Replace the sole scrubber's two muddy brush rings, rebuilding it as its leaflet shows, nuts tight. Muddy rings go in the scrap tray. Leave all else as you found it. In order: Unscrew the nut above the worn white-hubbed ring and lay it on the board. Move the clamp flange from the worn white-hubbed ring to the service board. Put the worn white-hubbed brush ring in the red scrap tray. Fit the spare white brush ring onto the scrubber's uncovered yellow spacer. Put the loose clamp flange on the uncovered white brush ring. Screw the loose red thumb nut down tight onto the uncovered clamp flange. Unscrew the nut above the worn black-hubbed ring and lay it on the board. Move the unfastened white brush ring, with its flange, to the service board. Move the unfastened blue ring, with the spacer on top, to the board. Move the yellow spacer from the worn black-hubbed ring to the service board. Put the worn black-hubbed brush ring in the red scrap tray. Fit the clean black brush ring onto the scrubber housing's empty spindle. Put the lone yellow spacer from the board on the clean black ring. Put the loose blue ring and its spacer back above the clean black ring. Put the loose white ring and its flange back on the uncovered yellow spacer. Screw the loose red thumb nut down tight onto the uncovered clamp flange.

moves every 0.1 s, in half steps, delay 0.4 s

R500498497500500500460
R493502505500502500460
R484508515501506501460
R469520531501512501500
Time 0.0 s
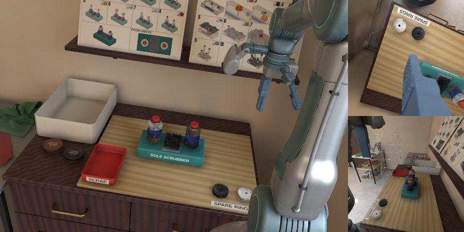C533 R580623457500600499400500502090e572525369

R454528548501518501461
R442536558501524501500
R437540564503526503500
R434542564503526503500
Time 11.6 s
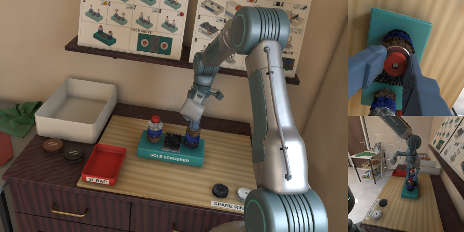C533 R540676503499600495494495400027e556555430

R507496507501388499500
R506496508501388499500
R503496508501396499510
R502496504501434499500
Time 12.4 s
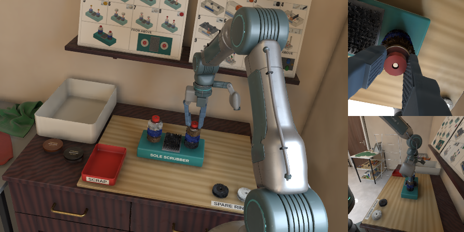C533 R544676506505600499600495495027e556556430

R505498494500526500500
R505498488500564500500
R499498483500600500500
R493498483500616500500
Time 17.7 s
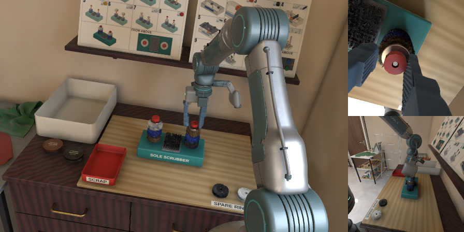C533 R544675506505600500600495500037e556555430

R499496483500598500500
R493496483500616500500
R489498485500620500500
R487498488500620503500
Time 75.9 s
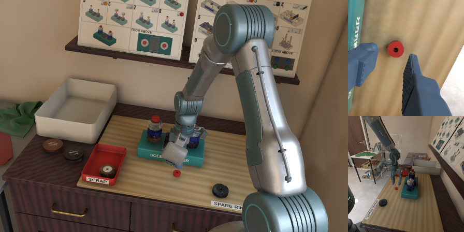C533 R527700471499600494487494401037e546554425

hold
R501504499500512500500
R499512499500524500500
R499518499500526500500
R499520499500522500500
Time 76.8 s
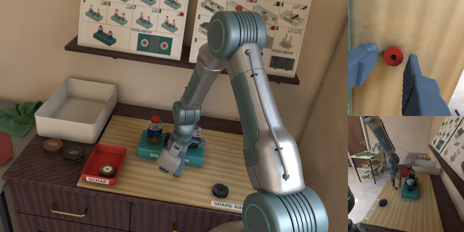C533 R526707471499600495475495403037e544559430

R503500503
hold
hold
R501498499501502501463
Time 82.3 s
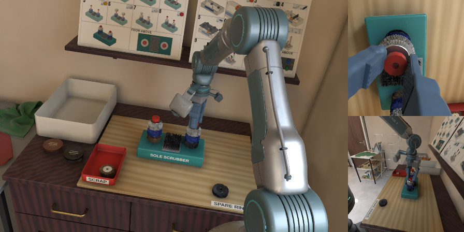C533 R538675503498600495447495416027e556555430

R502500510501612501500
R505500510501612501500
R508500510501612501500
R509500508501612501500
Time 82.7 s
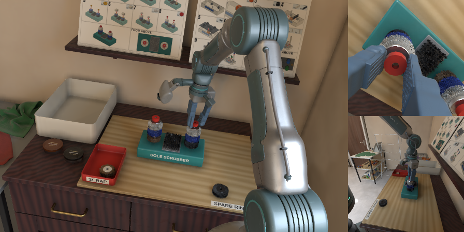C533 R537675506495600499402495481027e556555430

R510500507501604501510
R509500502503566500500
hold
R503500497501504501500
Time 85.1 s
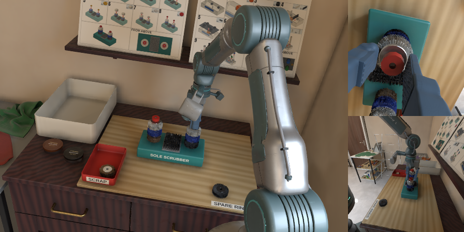C533 R540675502499600495490495401037e556554429

R512496511501398499500
R506498508501428499500
R499498504501460499463
R497498500500484500500
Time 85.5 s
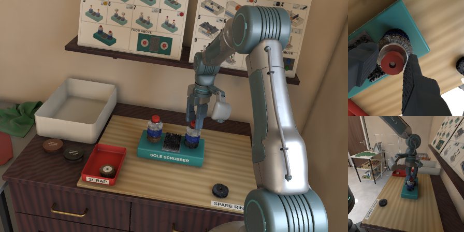C533 R543675503503600496564495423037e556555429

hold
hold
hold
hold
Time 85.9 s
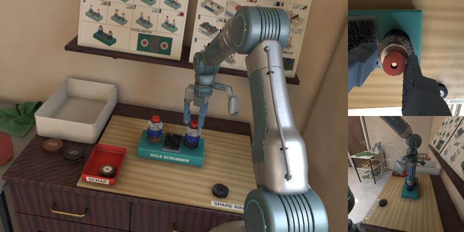C533 R544675505505600498592495460037e556555429

R501496499500500500500
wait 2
R498496493500546500500
R495498488501592501500
R492498488501612501500
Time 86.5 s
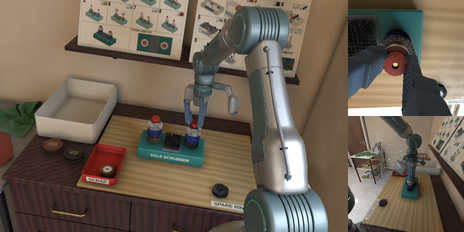C533 R543675505505600498592495461027e556555430

R491498489500614500500
R488498492499614501500
R488496495500614503500
R489496498500612503500
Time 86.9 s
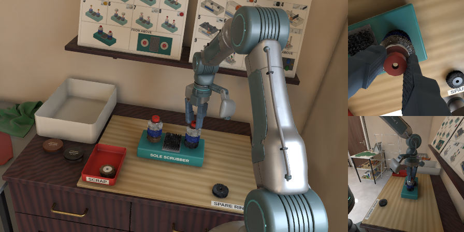C533 R543675504504600497567495426027e556555429

R489496501500612503500
R489498503501614501500
R490496505501614501500
R492496509501614501500
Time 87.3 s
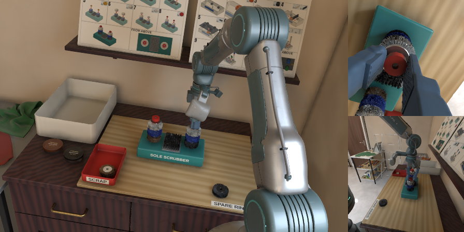C533 R540675503500600495490495401027e556555429

R496496510501612501500
R498496511503612503500
R501496511503614500500
R503496511503614500500
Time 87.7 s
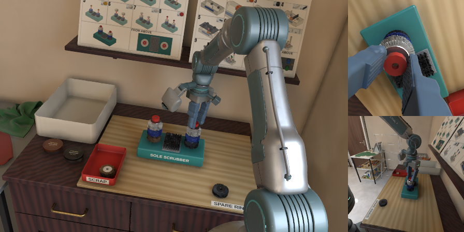C533 R537675504496600496419495441027e556555430

R506496511501614501500
R510496509503612500500
R510496507503604500510
R509496502501566501500
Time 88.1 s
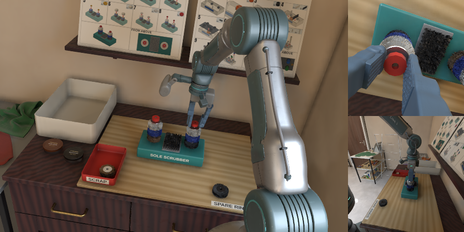C533 R537675507495600500402495520027e556555430

R506496500500526500500
hold
R501498496501498499500
R499498499500488500500
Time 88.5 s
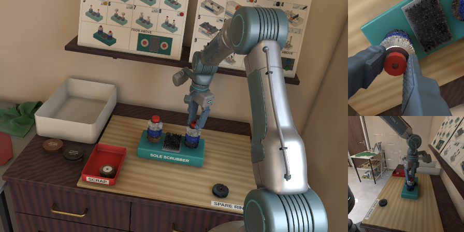C533 R538675509497600504444495583029e556555430

R496498499500474500500
R491498495500436500500
R489496488500400500500
R492496482500384500500
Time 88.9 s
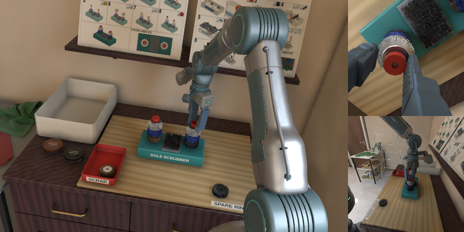C533 R538675509498600504448495585037e556555430

R496498480500380500500
R502498480500380500500
R505498480499380501500
R509498481499380501500
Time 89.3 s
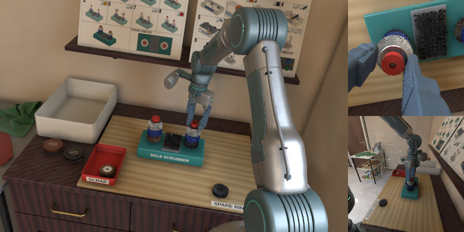C533 R536675508496600502407495536037e555555430

R512498484499380499500
R515496486499380499500
R516496488500380500500
R519498491500380500500
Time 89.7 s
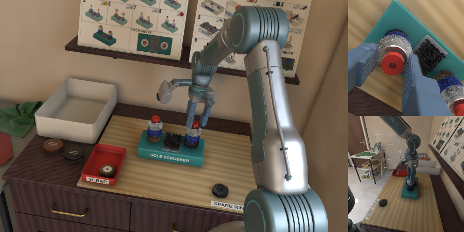C533 R536675504495600498408495461037e556555429

R520498496499380499500
R518496500500380497500
R517496505501380499500
R516498506500380500500
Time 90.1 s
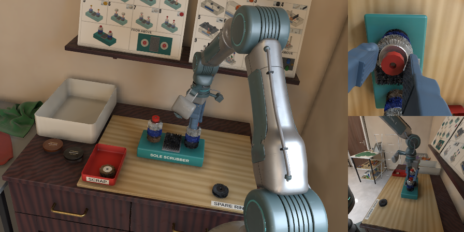C533 R539675502498600495472495404037e556555429

R515498511499386499500
R508498510501420499500
R500498506501458499463
R497496500501484499500
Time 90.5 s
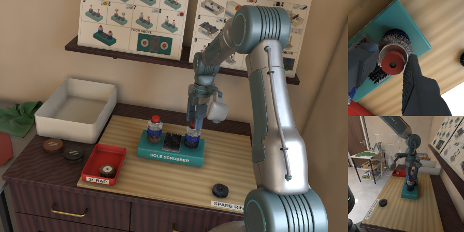C533 R543675503502600496557495418037e556555429

hold
hold
hold
hold
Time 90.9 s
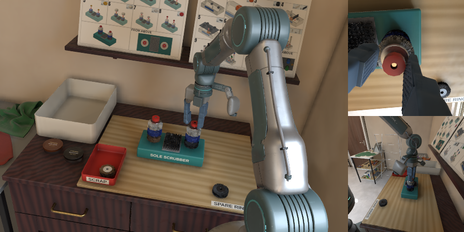C533 R544675505505600497590495456030e556555430

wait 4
R497496492500546503500
R495496488500592503500
R491496486501610501500
R489496488500610503500
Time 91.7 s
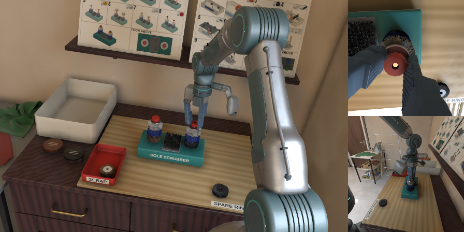C533 R543675505505600498590494456027e556555430

R488496492500612503500
R487496494500612503500
R487496496500612503500
R487496499501612501500
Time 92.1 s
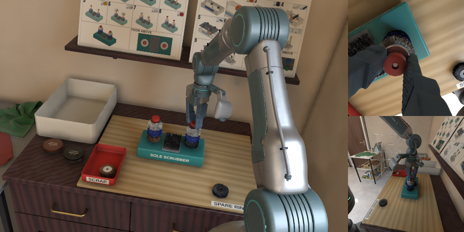C533 R542675503504600496555495417027e556555429

R489496503501612501500
R490496505501612501500
R492496506501612501500
R495496509503612503500
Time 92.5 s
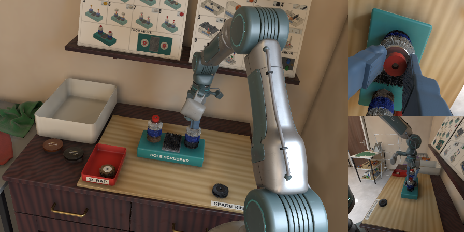C533 R539675503499600495466495406027e556555429

R496496510503612503500
R499496510501612501500
R502496510501612501500
R505496510501612501500
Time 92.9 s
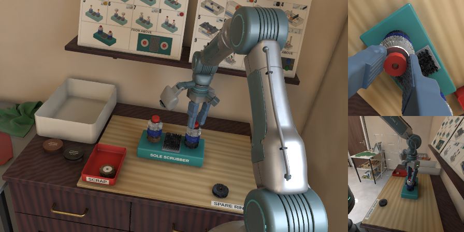C533 R537675504496600497413495452027e556555430

R509496508501612501500
R510496507501604501510
R507496504501566501500
R504496498
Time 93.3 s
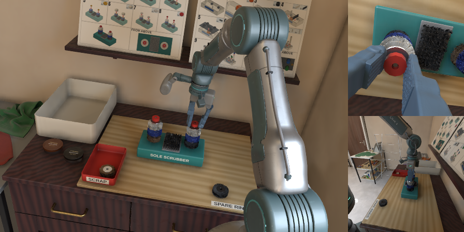C533 R537676507495600501405495531027e556555430

R503496497501502499500
hold
R501496499500490500500
R497498500500474500500
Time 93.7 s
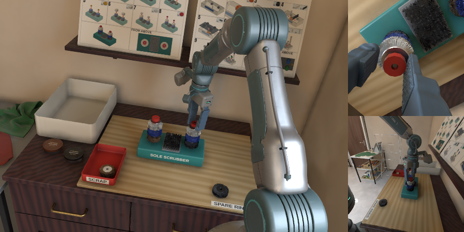C533 R538675509497600504447495585037e556555430

R494498495500436500500
R489498488500400500500
R492496482500382500500
R496498480500380500500
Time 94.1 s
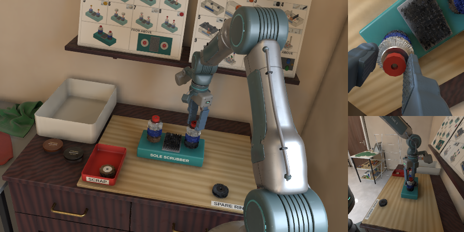C533 R538675509497600504444495583037e556556430

R502498480500380500500
R505498480500380500500
R509496481499380499500
R512496484499380499500
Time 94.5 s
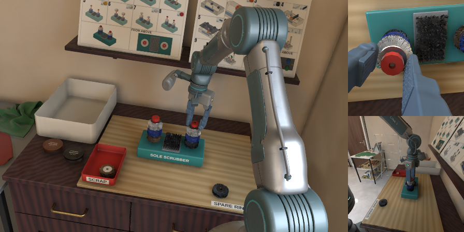C533 R536675507495600502407495536037e555555430

R515496486499380499500
R516498488499380499500
R518498492499378499500
R520498496500380500500
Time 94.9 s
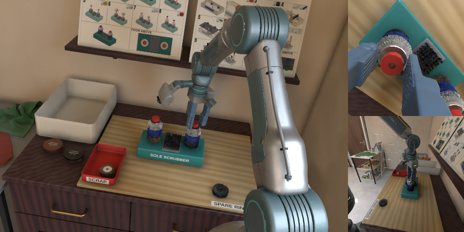C533 R536675504496600498413495451037e555555429

R521498500500380500500
R519496503499380499500
R516496506500380497500
R513498509501386499500
